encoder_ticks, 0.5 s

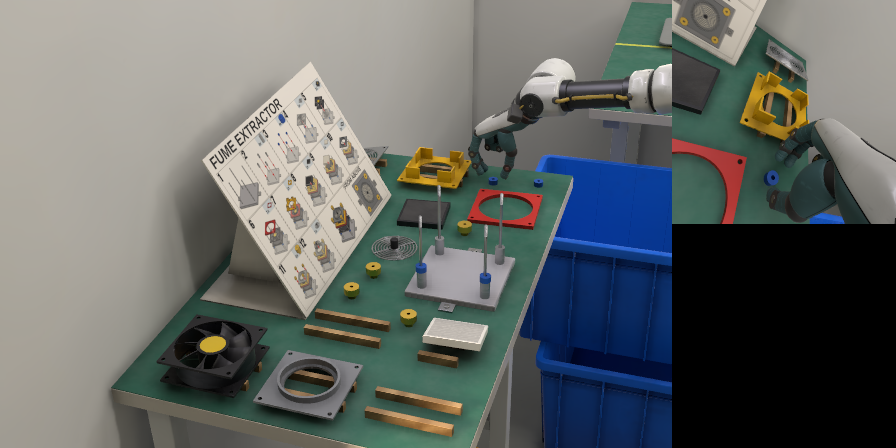R joints 14 45 54 41 -41 7, 421 -657 30, 0 0 -100, 87 -50 0, 32, tips 15 23 124, 24 70 125, 6 70 125, -10 40 66, -21 39 60. Torso joints 438. Base. Camera 483 1024 893, 13 -85 -50, -99 -12 -6
2204,2560,2659,2511,1585,2122,32,15,23,124,24,70,125,6,70,125,-10,40,66,-21,39,60,438,0,0,2048

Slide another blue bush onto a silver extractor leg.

2213,2543,2631,2496,1611,2118,32,15,23,124,24,70,125,6,70,125,-10,40,65,-21,39,60,438,0,0,2048
